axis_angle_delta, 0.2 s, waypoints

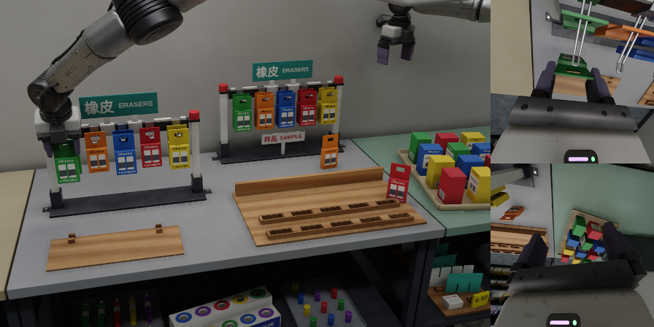R 431 -329 1155, 0 1 -100, 7 -100 -1, 94. L 397 708 1069, 33 -8 -94, -24 -97 0, 52. Base. Camera -835 868 1583, 80 -42 -43, -46 -89 0

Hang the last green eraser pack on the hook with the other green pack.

right position: 0.0 0.0 0.0; rotation: -0.71 -0.66 -0.25 0.1
left position: 0.6 -0.2 -0.2; rotation: -0.33 -0.59 -0.74 0.3; gripper: 4.7
base: 0.0 0.0 0.0
